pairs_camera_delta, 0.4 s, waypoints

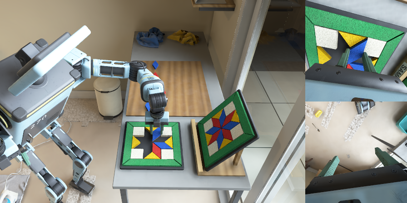R -479 241 834, 0 74 67, 67 -50 55, 110. L 20 151 1250, -1 74 67, 100 2 -1, 39. Base. Camera 988, 0 -74 -67

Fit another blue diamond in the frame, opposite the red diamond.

R: position x=+0 y=+0 z=+0 | L: position x=+0 y=+5 z=+7 rotation rx=+0.0 ry=+0.1 rz=+0.0 grip=-6 | base forward=+0 left=+0 turn_left=+0.0
